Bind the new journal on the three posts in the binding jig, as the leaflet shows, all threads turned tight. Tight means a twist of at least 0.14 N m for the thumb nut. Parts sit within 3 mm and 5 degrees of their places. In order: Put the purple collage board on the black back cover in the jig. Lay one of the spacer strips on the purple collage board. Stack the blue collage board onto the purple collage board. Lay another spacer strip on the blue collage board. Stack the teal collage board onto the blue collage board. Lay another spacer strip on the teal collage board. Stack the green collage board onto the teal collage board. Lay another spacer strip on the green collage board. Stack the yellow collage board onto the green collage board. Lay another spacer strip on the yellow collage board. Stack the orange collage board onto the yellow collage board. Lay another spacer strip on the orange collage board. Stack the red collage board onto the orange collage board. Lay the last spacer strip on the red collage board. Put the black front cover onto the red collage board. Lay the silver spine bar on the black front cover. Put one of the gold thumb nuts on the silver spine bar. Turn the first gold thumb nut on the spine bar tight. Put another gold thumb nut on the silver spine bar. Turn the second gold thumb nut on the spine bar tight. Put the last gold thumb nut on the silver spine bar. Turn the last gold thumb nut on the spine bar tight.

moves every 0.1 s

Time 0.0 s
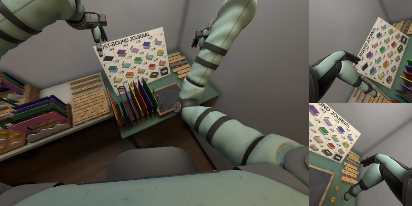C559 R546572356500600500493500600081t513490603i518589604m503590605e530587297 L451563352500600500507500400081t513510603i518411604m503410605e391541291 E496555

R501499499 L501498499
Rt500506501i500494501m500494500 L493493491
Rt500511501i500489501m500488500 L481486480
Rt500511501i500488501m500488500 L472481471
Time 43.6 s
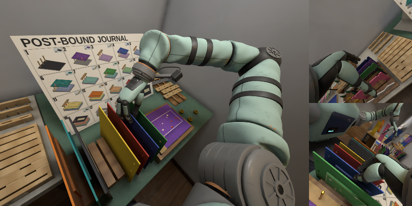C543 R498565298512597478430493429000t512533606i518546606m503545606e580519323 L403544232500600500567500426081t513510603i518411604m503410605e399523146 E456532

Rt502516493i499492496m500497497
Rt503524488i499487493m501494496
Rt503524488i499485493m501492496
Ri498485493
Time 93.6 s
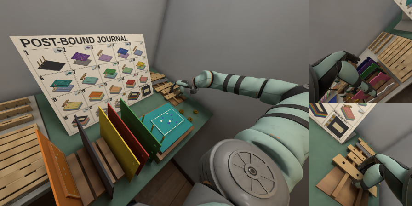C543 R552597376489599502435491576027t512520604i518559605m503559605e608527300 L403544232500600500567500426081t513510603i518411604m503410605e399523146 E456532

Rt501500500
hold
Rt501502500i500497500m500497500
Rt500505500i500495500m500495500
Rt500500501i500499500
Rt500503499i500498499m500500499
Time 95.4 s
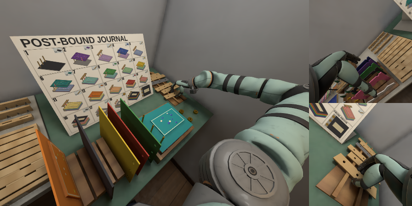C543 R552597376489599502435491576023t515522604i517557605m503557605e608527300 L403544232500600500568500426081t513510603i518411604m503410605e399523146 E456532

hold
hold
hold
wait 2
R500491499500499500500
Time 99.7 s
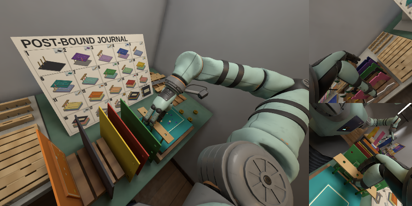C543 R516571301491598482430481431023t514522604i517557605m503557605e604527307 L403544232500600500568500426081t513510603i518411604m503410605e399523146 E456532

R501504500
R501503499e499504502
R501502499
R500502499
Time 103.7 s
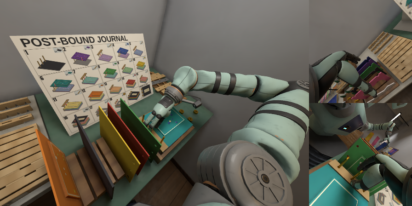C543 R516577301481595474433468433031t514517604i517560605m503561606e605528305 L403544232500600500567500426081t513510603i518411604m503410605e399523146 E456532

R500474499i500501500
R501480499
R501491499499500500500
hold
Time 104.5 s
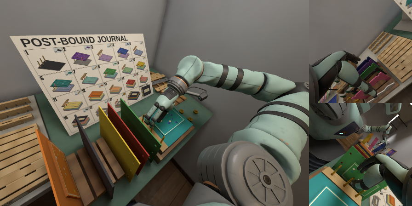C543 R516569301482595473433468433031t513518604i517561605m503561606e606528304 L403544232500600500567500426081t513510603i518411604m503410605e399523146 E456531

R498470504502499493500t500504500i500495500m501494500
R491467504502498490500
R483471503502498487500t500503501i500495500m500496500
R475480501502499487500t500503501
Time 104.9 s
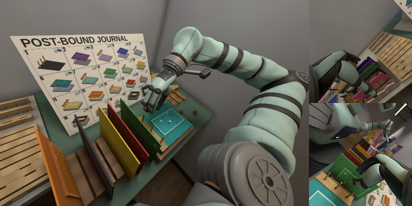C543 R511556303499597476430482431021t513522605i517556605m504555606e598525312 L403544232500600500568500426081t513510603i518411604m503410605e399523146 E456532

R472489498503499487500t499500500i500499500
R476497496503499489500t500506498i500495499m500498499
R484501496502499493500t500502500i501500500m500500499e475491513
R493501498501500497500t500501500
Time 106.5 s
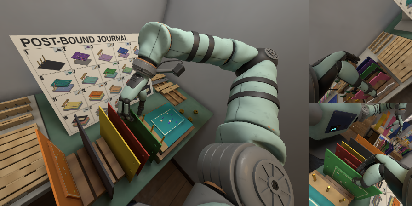C543 R500564300520597485429504429017t513524604i518554605m504554605e579520324 L403544232500600500567500426081t513510603i518411604m503410605e399523146 E456532

hold
R501500499
hold
hold
Rt500505500i500496500m500496500
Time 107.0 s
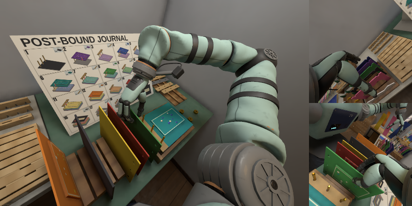C543 R500565300520597485429504429017t513525604i518554605m504554605e579520324 L403544232500600500567500426081t513510603i518411604m503410605e399523146 E456532

hold
Ri500495500m500496500
Rt500504500i500495500m500496500
Rt500504500i500495500m500496500
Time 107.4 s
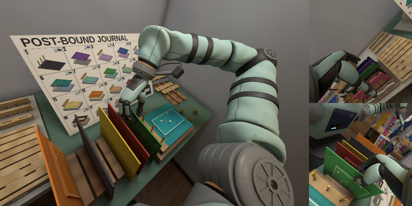C543 R500565300520597485429504429006t513530604i518549605m504549605e579520324 L403544232500600500567500426081t513510603i518411604m503410605e399523146 E456532

Rt500504500i500495500m500496500
Rt500504500i500495500m500496500
Rt500505500i500495500m500496500
Rt500500499i500500499m500496500
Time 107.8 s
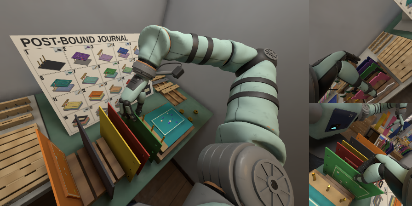C543 R500565300520597485429504429000t513532605i518545606m504545605e579520324 L403544232500600500567500426081t513510603i518411604m503410605e399523146 E456532

Rt501509497i499493497m500499499
Rt502519492i498488494m500496497
Rt503525488i498484493m500495496
hold
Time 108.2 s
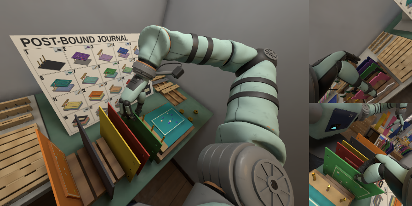C543 R500565300520597485429504429000t513534604i518544605m503545604e579520324 L403544232500600500567500426081t513510603i518411604m503410605e399523146 E456532

Rt503523489i499484492m500493496
hold
Rm501493497
hold
Rt503522489i497489495m501494497
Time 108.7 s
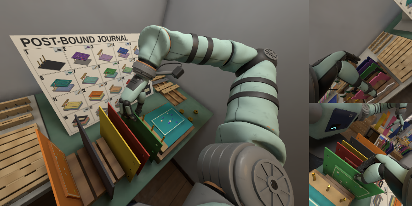C543 R500565300520597485429504430000t514534604i519544605m504544604e579520324 L403544232500600500567500426081t513510603i518411604m503410605e399523146 E456532

hold
hold
hold
Rt503521490
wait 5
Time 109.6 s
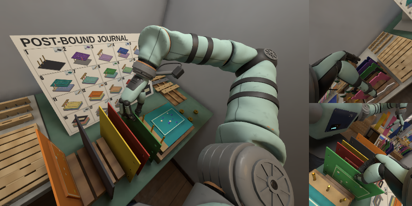C543 R500565300520597485429504429000t513535604i516545605m503545605e579520324 L403544232500600500567500426081t513510603i518411604m503410605e399523146 E456532

R500484499
R499468498
R499456498
R499448497
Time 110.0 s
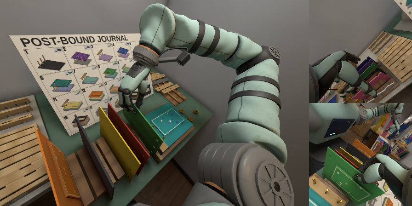C543 R500553300520597485429504429000t513535604i516545606m503545604e578518323 L403544232500600500567500426081t513510603i518411604m503410605e399523146 E456532

R498445497
R499449498499501498500e487485499
R501467501499505493500e488487499
R503486504499510488500
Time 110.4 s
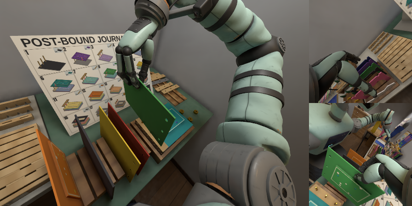C543 R499533299524596484427507432000t513535604i516546606m503545604e574512323 L403544232500600500568500426081t513510603i518411604m503410605e399523146 E456531

R505495508499512486500
R507497511499512486500
R508498512499512485500
R509499513499512485500
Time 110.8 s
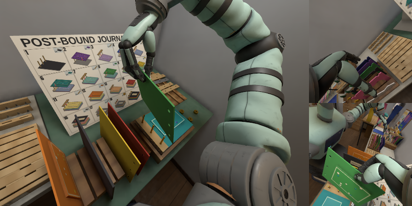C543 R502532304540588476419522446000t513535604i516546606m503545604e572511323 L403544232500600500567500426081t513510603i518411604m503410605e399523146 E456532

R510501514499512486500
R511503514500512486500
R512505514500512485500
R512506515499512485500
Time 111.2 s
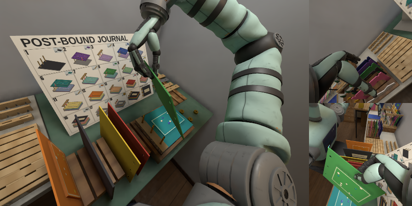C543 R507534310553578466417540461000t513535604i516546606m503544604e572511323 L403544232500600500567500426081t513510603i518411604m503410605e399523146 E456532

R512508515499512486500
R512510515500512486500
R512511515500512486500
R513512515499512485500
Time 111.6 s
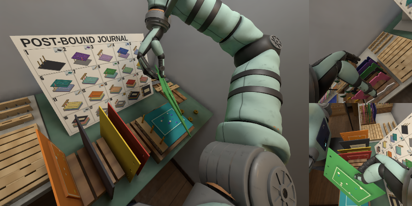C543 R513538317561564454421557476000t513535604i516546606m503544604e573513324 L403544232500600500567500426081t513510603i518411604m503410605e399523146 E456532

R513514515499512485500
R513515515500512486500
R513516515500512486500
R514518514499512486500
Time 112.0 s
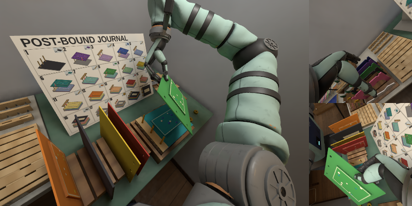C543 R518545323564549441433573489000t513535604i516546606m503544604e573515324 L403544232500600500567500426081t513510603i518411604m503410605e399523146 E456532

R513520513499512486500
R513520513499511485500e496501502
R513521513500511485500
R512521512500512486500
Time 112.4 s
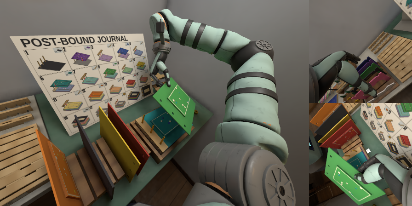C543 R524554329561534428450586498000t513535604i516546606m503544604e573517325 L403544232500600500568500426081t513510603i518411604m503410605e399523146 E456531

R512522511500512486500
R511521509499512486500
R510519508499512486500
R508517506500511487500
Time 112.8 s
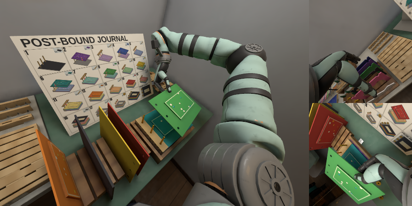C543 R528563334552520417470595504000t513535604i516546606m503544604e572520327 L403544232500600500567500426081t513510603i518411604m503410605e399523145 E456532

R505511503500508490500
R503505501500506493500
R501501499500503496500
hold
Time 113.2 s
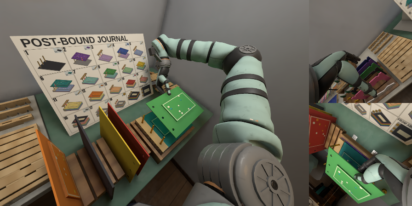C543 R529567335546514412481598506000t513535604i516546606m503544604e571521328 L403544232500600500567500426081t513510603i518411604m503410605e399523146 E456532

hold
hold
R496501495498501500500
R490504491496502499500
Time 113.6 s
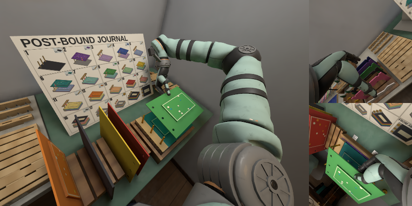C543 R528567334546513412481598505000t513535604i516546606m503544604e571522328 L403544232500600500567500426081t513510603i518411604m503410605e399523146 E456532

R489506489495502499500
R490505489495502500500
R493503491497502500500
R496502494
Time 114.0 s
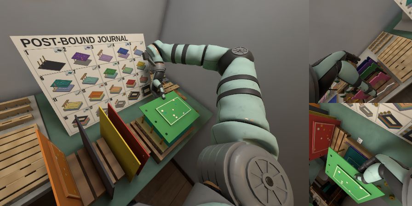C543 R524570330543507410483598499000t513535604i516546606m503544604e569524329 L403544232500600500567500426081t513510603i518411604m503410605e399523145 E456532

R499503497
R500504498
R501504499
R501504499
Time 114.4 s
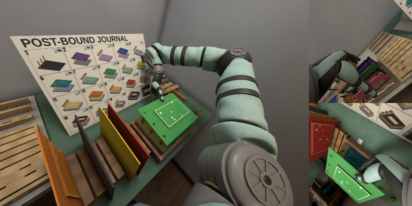C543 R523572329543507410483598499000t513535604i516546606m503544604e568525330 L403544232500600500567500426081t513510603i518411604m503410605e399523146 E456532

R500504499
R500504499
R501504499
R501503499
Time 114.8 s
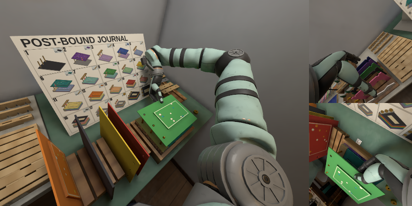C543 R523575329543507410483598499000t513535604i516546606m503544604e568525330 L403544232500600500567500426081t513510603i518411604m503410605e399523146 E456532

R501504499
R500505499
R500503499
R501500499
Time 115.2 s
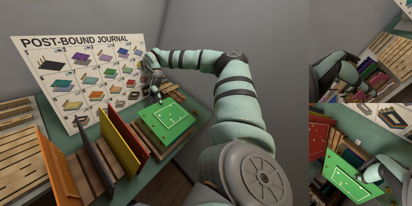C543 R523577329543507410482598499000t513535604i516546606m503545604e568526331 L403544232500600500567500426081t513510603i518411604m503410605e399523146 E456532

hold
hold
R501494499505500500500
R501490499508500501500
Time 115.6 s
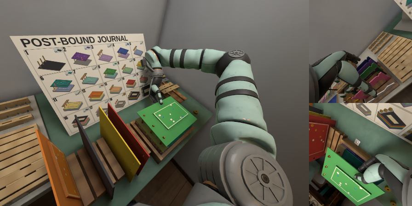C543 R524576329543511410482598504000t513535604i516546606m503545604e569526330 L403544232500600500567500426081t513510603i518411604m503410605e399523145 E456532

R501493499506500501500
R500498499
hold
R501500500
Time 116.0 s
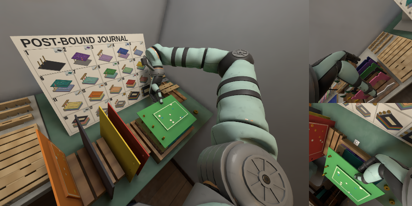C543 R523575329543514411482598507000t513535604i516546606m503545604e570525329 L403544232500600500568500426081t513510603i518411604m503410605e399523146 E456532

R501500500
hold
R500499499
hold
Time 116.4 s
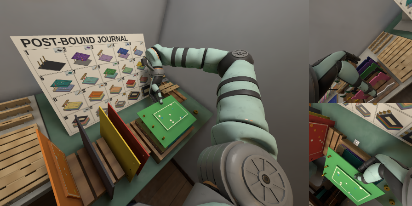C543 R523576329543514411482598507000t514535604i516546606m503545604e570525329 L403544232500600500567500426081t513510603i518411604m503410605e399523146 E456532

hold
R501499499
R501501499
R501502499
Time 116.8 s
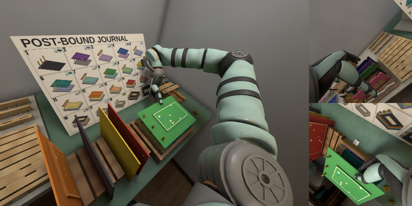C543 R523577329543514411482598507000t513535604i516546606m503545604e570525330 L403544232500600500567500426081t513510603i518411604m503410605e399523146 E456532

R500501499
hold
hold
R501502499
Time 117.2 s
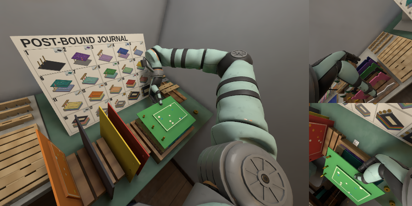C543 R523577329543514411482598507000t513535604i516546606m503545604e570526330 L403544232500600500567500426081t513510603i518411604m503410605e399523146 E456532

R501506499
R501505500
R501502500
hold
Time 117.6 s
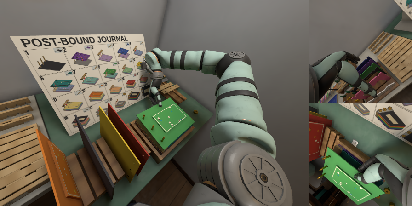C543 R524579329543514411482598507000t513535604i516546606m503545604e570526330 L403544232500600500568500426081t513510603i518411604m503410605e399523146 E456532

hold
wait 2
R500498502501500501500t502511496i500493498m500497499
R500497505503500503500t499500500i500499500m500499500
R501498508504500505500t500499500i500501500m500501500
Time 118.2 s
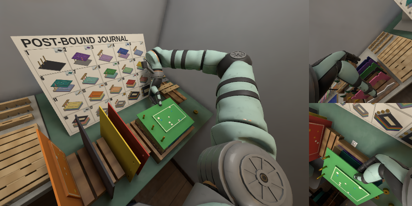C543 R523579331542518411479597510000t514534604i516547606m503545605e570526330 L403544232500600500568500426081t513510603i518411604m503410605e399523146 E456532

R501500511505500507500t499499499i500501499m500502499
R501501513505500508500t500499499i500502499m500502499
R501500513506500508500t500498500i500503500m500503500
R500498512507500509500t499494500i500506500m500505500
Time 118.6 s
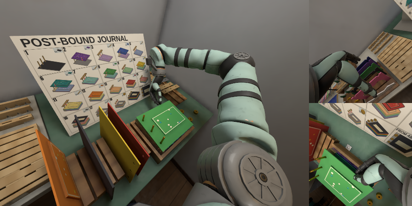C543 R523580336539530413467593518004t514532604i516549606m503549605e572526329 L403544232500600500567500426081t513510603i518411604m503410605e399523145 E456532

R498495510507499509500t499494501i501505500
R499495506505499506500i501503500
R500497502502500502500
Rm501501501
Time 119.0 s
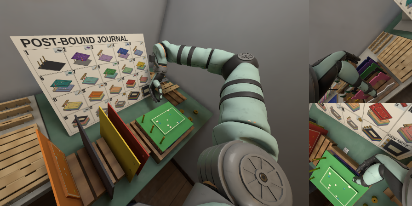C543 R523580339538538415461589523013t513527605i517553606m503552605e574526328 L403544232500600500567500426081t513510603i518411604m503410605e399523146 E456532

Rt500499500
R501498499501500501500t500497500i500502500m500503501
R503495502506500503500t500493500i500506500m500506500
R504492506511500506500m500506500
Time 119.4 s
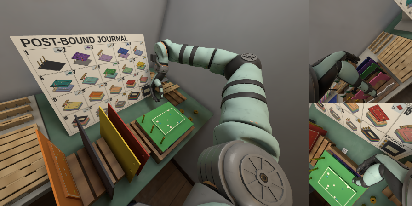C543 R523579340536544418458586528021t513523605i517556606m503556605e576526327 L403544232500600500567500426081t513510603i518411604m503410605e399523145 E456532

R507491512514500508500
R509491517516501509500
R512493521517501509500
R513494524517500509500
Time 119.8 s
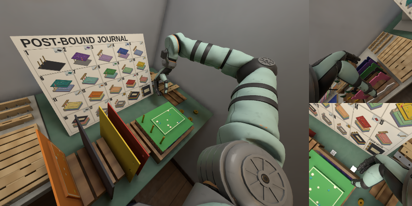C543 R527577349528567431448571548026t513520604i517559606m504559606e584525323 L403544232500600500567500426081t513510603i518411604m503410605e399523146 E456532

R514496525516500508500
R515498526516500508500
R516501527517500509500
R517502527517501509500
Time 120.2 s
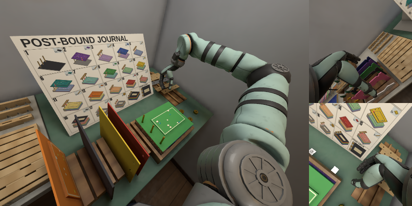C543 R533578362518585450440550563026t513520604i517559606m504559606e591525318 L403544232500600500567500426081t513510603i518411604m503410605e399523146 E456532

R518504528517501509500
R518506528517500509500
R518507528517500509500
R518509527517501509500
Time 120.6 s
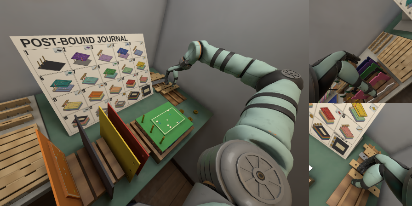C543 R541581376505596473435524572027t513520605i517559606m504559606e597526313 L403544232500600500567500426081t513510603i518411604m503410605e399523146 E456532

R517510525517501509500
R515510521516500508500e510507492
R511508513514500507500
R506505506511500506500
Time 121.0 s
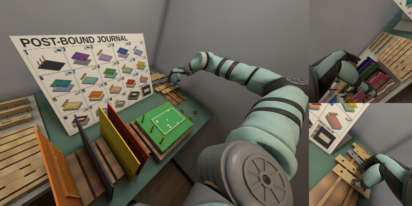C543 R546586385494600494434500575027t513520605i517559606m504559606e602529309 L403544232500600500567500426081t513510603i518411604m503410605e399523146 E456532

R503502502506500503500
hold
hold
R500506497502500502500
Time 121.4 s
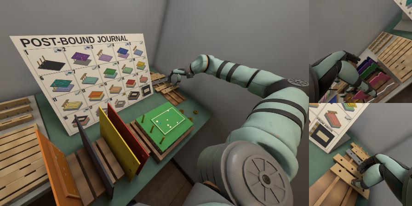C543 R546587385492600498434496575027t513520605i517559606m504559606e603529308 L403544232500600500567500426081t513510603i518411604m503410605e399523146 E456532

R501512497505500504500
R502514497505500505500
R502513497505499504500
R501511497503499503500
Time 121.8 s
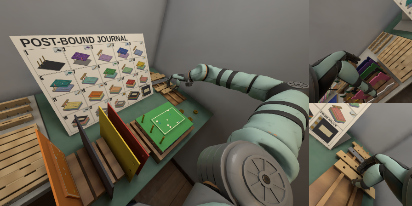C543 R547594385486599505434487574027t513520605i517559606m504559606e604530306 L403544232500600500567500426081t513510603i518411604m503410605e399523146 E456532

R500507498501500501500
R500504499
R500502499
R502501497
